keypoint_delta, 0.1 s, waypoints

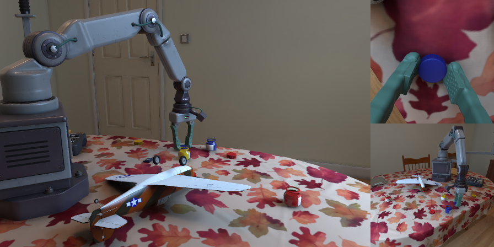R -10 338 1020, 0 100 0, -79 0 -61, 30. Camera 1115, 0 25 97, 100 0 0

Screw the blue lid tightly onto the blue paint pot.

R517437495468500490534500513
